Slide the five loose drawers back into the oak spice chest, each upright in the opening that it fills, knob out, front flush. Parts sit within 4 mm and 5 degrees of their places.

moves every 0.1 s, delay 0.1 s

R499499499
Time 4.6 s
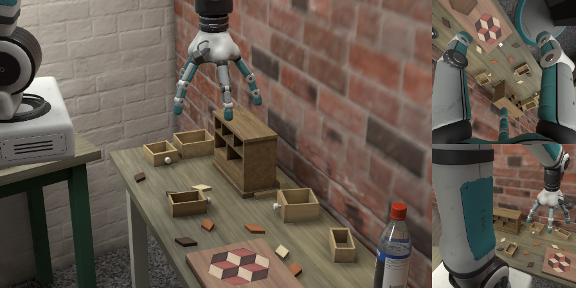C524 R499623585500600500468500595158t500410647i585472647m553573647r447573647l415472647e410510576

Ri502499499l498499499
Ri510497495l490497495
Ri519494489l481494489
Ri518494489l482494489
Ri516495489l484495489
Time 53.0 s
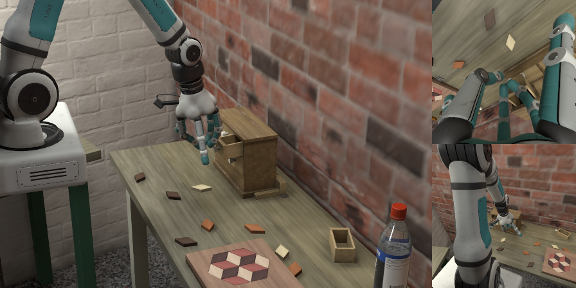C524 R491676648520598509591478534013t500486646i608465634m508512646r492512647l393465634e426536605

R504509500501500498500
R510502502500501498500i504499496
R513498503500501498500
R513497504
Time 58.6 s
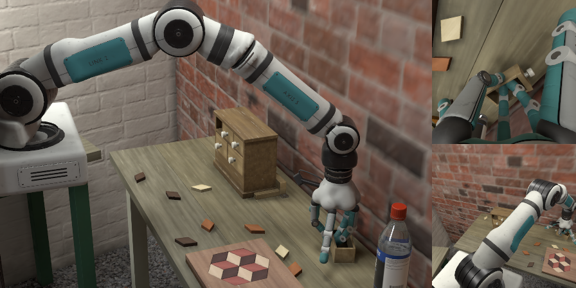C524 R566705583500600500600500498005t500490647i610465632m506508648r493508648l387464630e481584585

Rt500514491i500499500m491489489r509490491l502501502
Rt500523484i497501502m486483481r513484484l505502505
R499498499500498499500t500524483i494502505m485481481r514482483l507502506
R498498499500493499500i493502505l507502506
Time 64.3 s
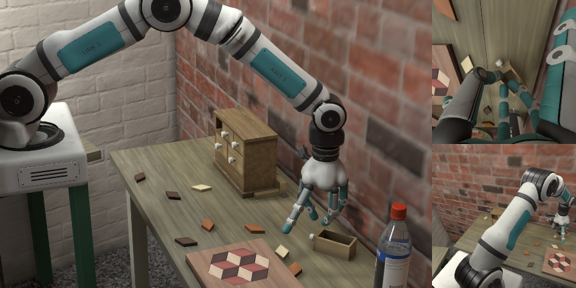C524 R559694587500600500585500447016t500484646i611464631m509513647r491512647l393465634e476573587

R499515499
R499516500500499500500t500501500i501499498m499499500r501498500l495498495
R500514500t500505500m497496500r503496500
R499512500r503495500
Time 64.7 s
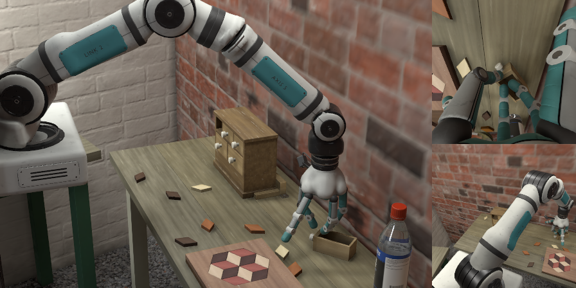C524 R559701587500600500585500448015t500485646i611464631m509513647r491512647l392465634e478577587

R499507499t500505500m497496500r504495500
R499503499t500499500m497495500r501499500
Rt500509494i503500497m495493495r506492494l497499497
Rt500518488i500501500m490486489r510485488l499500500
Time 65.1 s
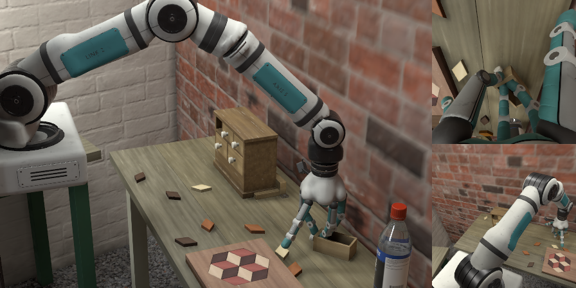C524 R559703587501600500585500448008t500487647i608464633m507510648r493509648l392465633e478578587

Rt500526482i497501502m487482483r514481483l503501502
Rt500524483i496501503m487483485l505502504
R499499500t500524483i496501503r513482485l506502505
R499492500i498501501l506502505
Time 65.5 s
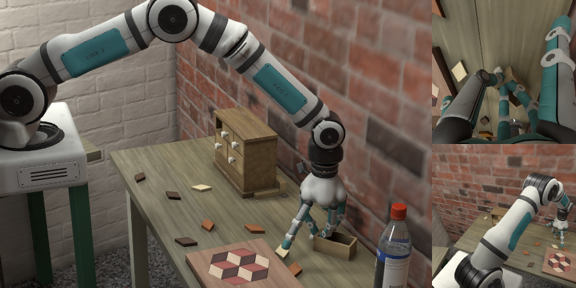C524 R559704587500600500585500448005t500489646i602467639m506508646r494508646l395466636e478578587

R498483500l506502504
R492472504500498499500i501500499l503501502
R483467510500495498500
R469475521500491499500i503499498r512481485l503501502
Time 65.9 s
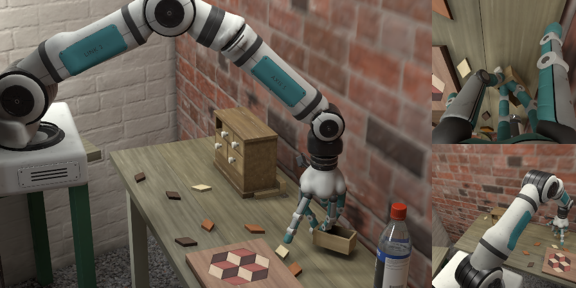C524 R557696589501600500586499449005t500489646i596469642m506509646r494508646l401468640e473569588

R456487530499488501500
R450494535499486502500
R448495535500485501500
R447495535500485501500
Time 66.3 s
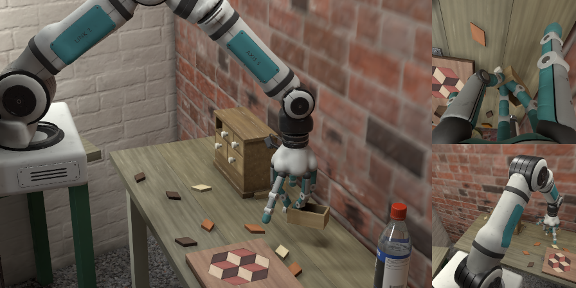C524 R538690601501600499594499466005t500489646i597469642m506509646r494508647l403468642e462556594

R447494535500485501500
R448494535500485500500
R449495536501485500500
R450494538501485500500
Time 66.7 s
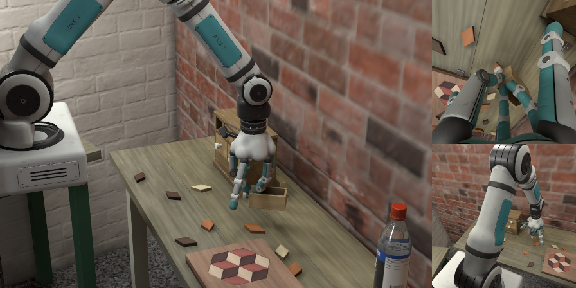C524 R516688617501600499599499488005t500489646i597469642m506509646r494508647l404469642e450547601

R452492540500486500500
R454491543500486501500
R457490545501487501500
R461488547501488501500
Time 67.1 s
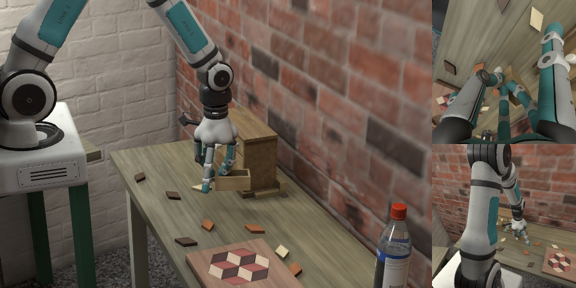C524 R495685635501600499600499510005t500489646i597468642m506509646r494508647l404469642e438541607

R465486550501489500500
R470484553501490500500t500523484m488482485
R475483555501491500500
R478483554502491500500
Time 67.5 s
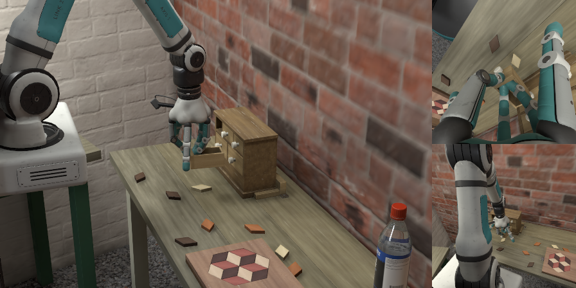C524 R481680657502600500597498525005t500489646i598468642m506509646r494508647l404469642e429539614

R481484552502492501500
R492487543501494501500
R505492534501496500500
R513496521
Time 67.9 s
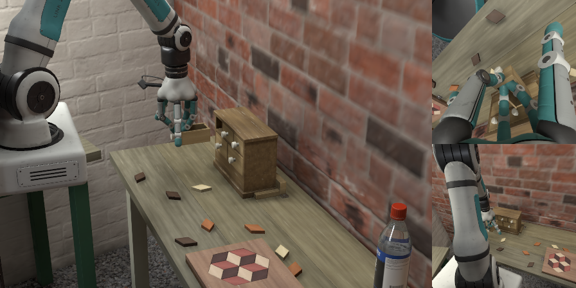C524 R475674677502600501593498536005t500489646i598468642m506508646r494508647l404469642e427541620

R515499510
R510499503r511480484
hold
hold
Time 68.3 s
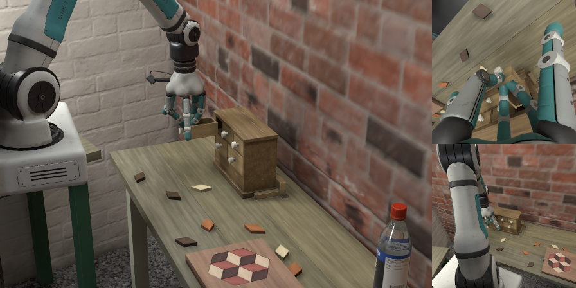C524 R480674682502600501593498536005t500489646i598468642m506508646r494508646l404469642e430543622

hold
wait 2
R499499498
R499499497
hold
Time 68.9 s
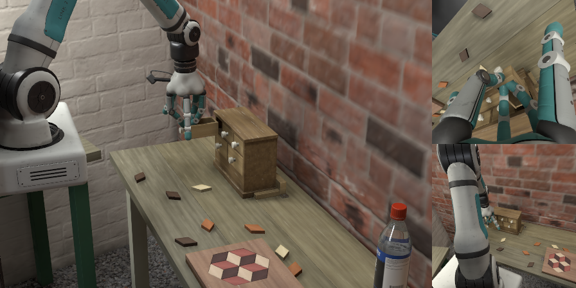C524 R480674682502600502593498536005t500489646i598468642m506509646r494508646l404469642e430543622

hold
R500499499
hold
R501499500
R504499501499499500500
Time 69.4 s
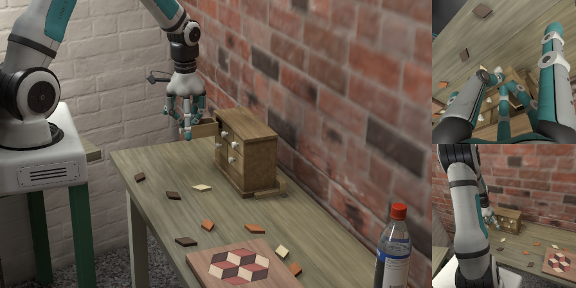C524 R480674682502600502593498536005t500489646i598468642m506509646r494508646l404469642e430543622

R507499502
R509499503
R512499504500500499500
R516498505
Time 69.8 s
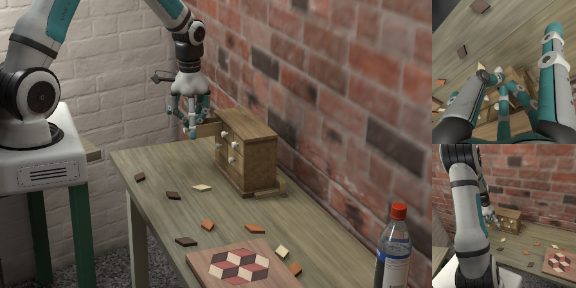C524 R484674683502600501593498537005t500489646i598468642m506508646r494508646l404469642e432545624

R518499505
R517498505
R511498504m489482485
R505498501
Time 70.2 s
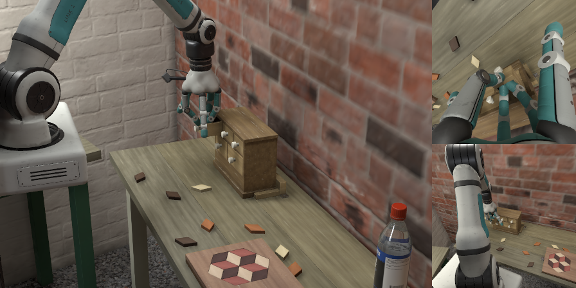C524 R491674686502600500593498537005t500489646i598468642m506508646r494508646l404469642e436548626

R500499499
hold
hold
R500499499t500512493i501500499m494490493r506489493
R501499499t500501500i501500500m500499500r500499500
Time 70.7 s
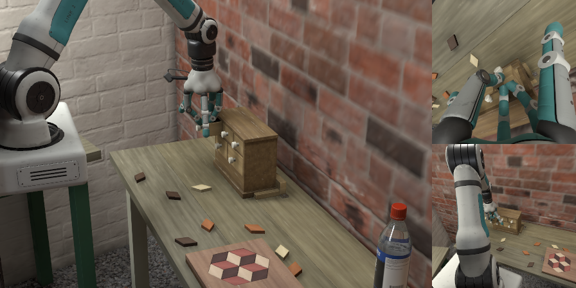C524 R491674686502600501593498537005t500489646i597469642m506509646r494508646l404469642e436548626

Rt500499500m500501500r500501500
hold
R498496499t500500499m500500499r500500499
R497492498t500502499m500499499r501499499l499500499
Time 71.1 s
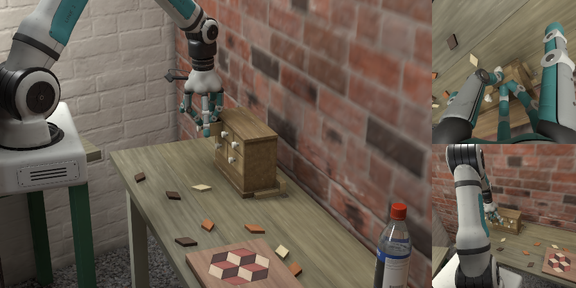C524 R491674686502600501593498537010t500487646i598469641m507510647r493510647l404469642e436548626

R495490497501500498500t500499499m501500499r499500499
R492491496502501495500
R483496493502501494500i499500501
R475501490502501493500i505498496m500501500r499501500l494498496
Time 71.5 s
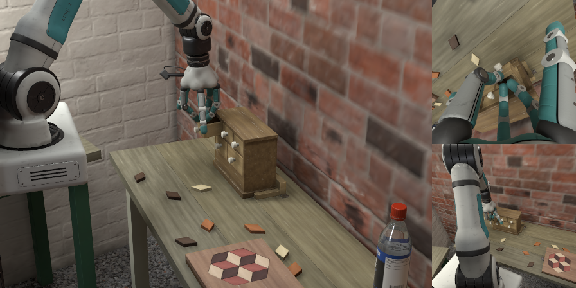C524 R488671685508600502593492536011t500486645i598468641m508510646r492510646l403469641e431544623

R473506490503500492500t500500501i510497493l490497493
R477510490504500493500i506498495r500502500l488496491
R485514493503500495500t500500501i512496490m501501501r500501500l490497492
R492515496503501496500i509497492l493498494
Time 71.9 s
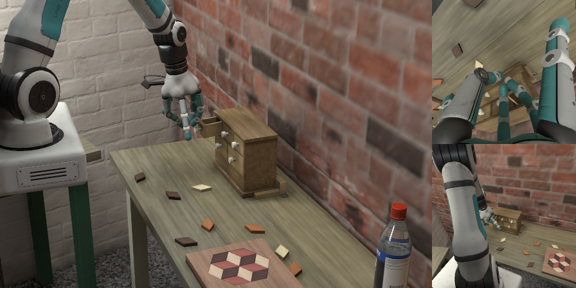C524 R479675681518598507592481535012t500486646i603467638m508511646r492511646l392465633e425540620

R499513499502501496500
R504509500501500497500i506498494
R509503502500500498500i504499496
R513498504500500498500l499499499
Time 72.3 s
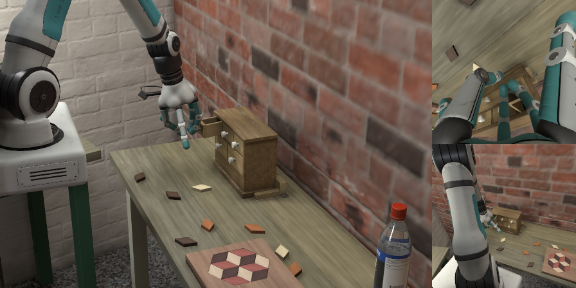C524 R480680682522597508591476534013t500486647i608465633m509511647r492511646l388464630e426542622

R514496504500500498500
R513497503
R513498503
R513499504i504498497
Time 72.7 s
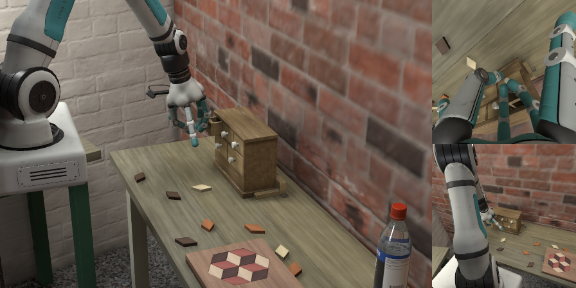C524 R486679684524597508590475534013t500486647i608465634m509512647r492511646l387463629e429543624

R512499504
R511499503
R509499503i503499497
R507499502
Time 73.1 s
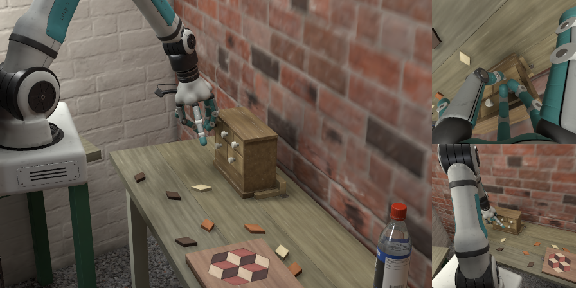C524 R491679686524597508591475534013t500486647i611464631m509511647r492511646l387463629e431545625

hold
hold
hold
R491497496t500496500m502503500r498503500
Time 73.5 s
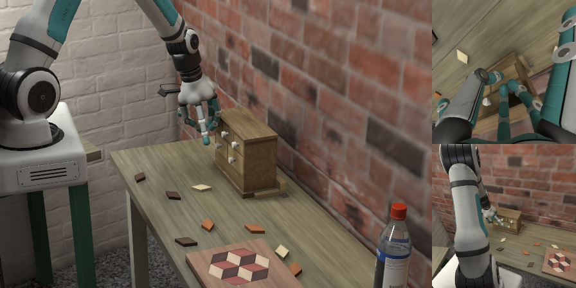C524 R492679686524597508590475534013t500486647i612463629m509512647r492511646l387463629e432546625

R481494492t500493500m504506500r496506500
R471485488t500490500m506508500r494509500
R465476486t500489500m507509500r493510501
R464469486501500500500t500489500m507510500r493510501
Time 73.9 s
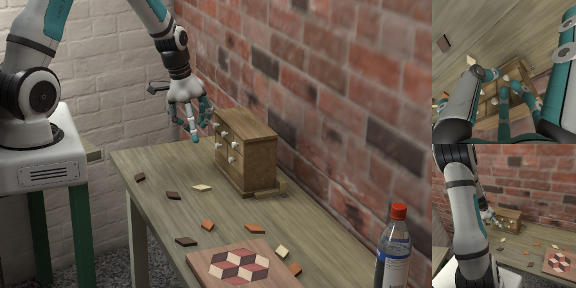C524 R481673682524597509590474534031t500476647i612463629m514518647r487519646l387463629e424540619

R467466487t500488500m507510500r493510500
R476472490t500488500m507510500r493510500
R484482493t500488500m507510500r492510500
R492491497t500489500m507510500r492510500
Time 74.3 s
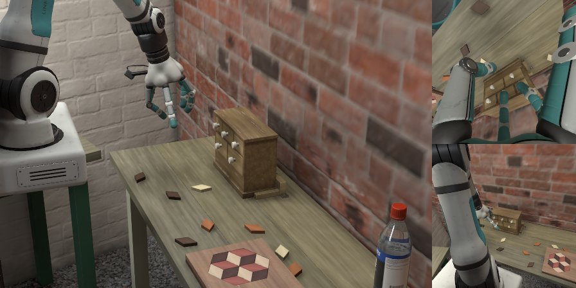C524 R470662678524597510590474534059t500462647i612463629m522530647r478530647l387463629e414534608

Rt500489500m507510500r493510500
Rt500489500m507510500r493510500
Rt500489500m507510500r493510500
Rt500488500m507510500r493510500
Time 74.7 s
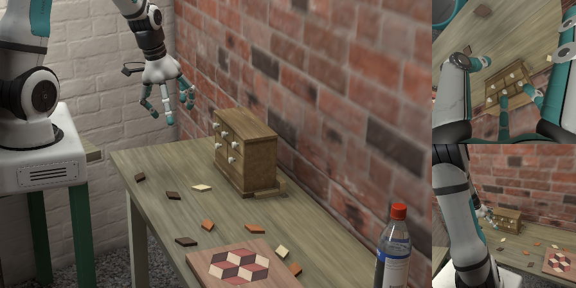C524 R470661678524597509590474534086t500448647i612463629m530541647r470541647l387463629e413533608

Rt500488500m508510500r493510500
Rt500488500m508510500r493510500
Rt500489500m507510500r493510500
Rt500489500m507510500r493510500
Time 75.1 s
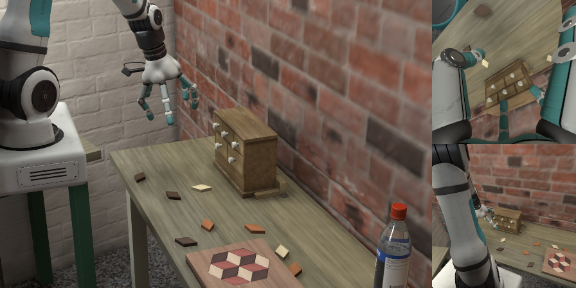C524 R470661678524597509590474534115t500434647i612463629m539552647r462553647l387463629e413533608

Rt500488500m507510500r493510500
Rt500488500m507510500r493510500
Rt500490500m507510500r493510500
Rt500490500m507510500r493510500
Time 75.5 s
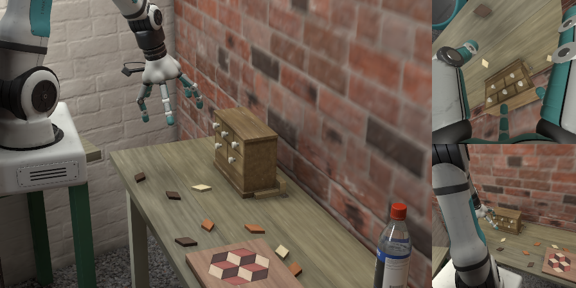C524 R470661678524597509590474534144t500420647i612463629m547565647r453565647l387463629e413533608

Rm506508500r494508500
hold
Rt500496500m501502500
hold
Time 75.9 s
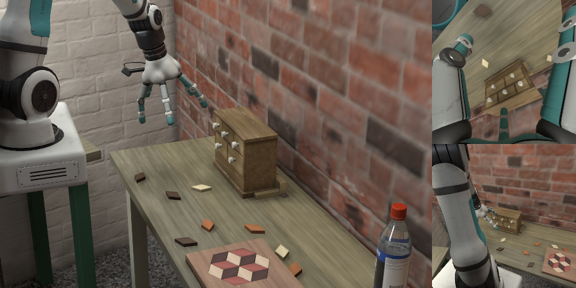C524 R470661678524597509590474534158t500412647i612463629m553573647r447573647l387463629e413533608

hold
hold
hold
hold
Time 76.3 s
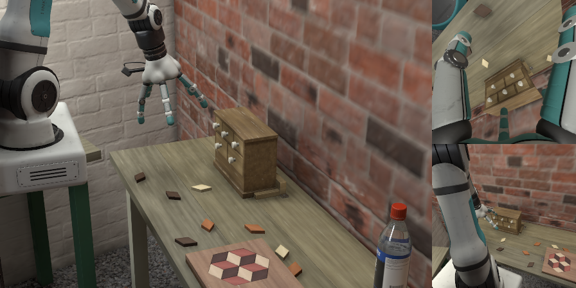C524 R470661678524597509590474534158t500410647i612463629m553573647r447573647l387463629e413533608

hold
hold
hold
hold
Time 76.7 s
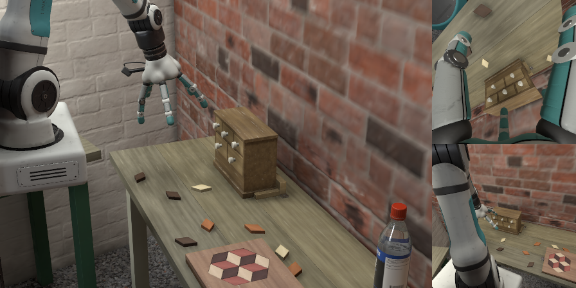C524 R470661678524597509590474534158t500410647i612463629m553573647r447573647l387463629e413533608

done
